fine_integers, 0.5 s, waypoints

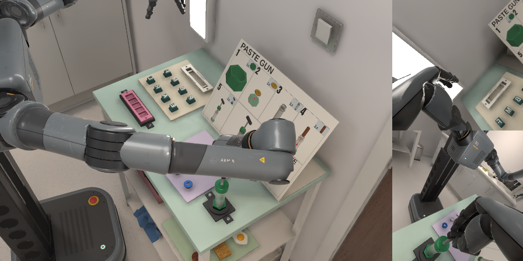R 537 -401 195, -5 3 -100, -61 79 5, 10, tips 9 31 123, 24 52 123, 6 63 125, -14 43 57. L 570 219 268, 0 0 -100, -100 0 0, 96, tips 17 13 122, 29 -106 123, 6 -107 125, -18 -107 121. Base. Camera 287 -934 1038, 21 61 -76, 95 -32 0
53707,-40093,19463,10031,-29374,-651,986,891,3122,12305,2397,5217,12336,560,6299,12538,-1353,4252,5654,57008,21909,26848,22219,-22201,-6,9600,1694,1268,12195,2906,-10599,12349,560,-10691,12459,-1799,-10702,12099,0,0,0

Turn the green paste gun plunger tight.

53924,-40024,19732,14669,-27282,-492,2919,1280,2104,12278,2560,6948,12400,560,7416,12484,-1353,4152,6054,57064,21941,26815,22216,-22190,-9,9600,1694,1268,12195,2906,-10599,12349,560,-10691,12459,-1799,-10702,12099,4,6,3
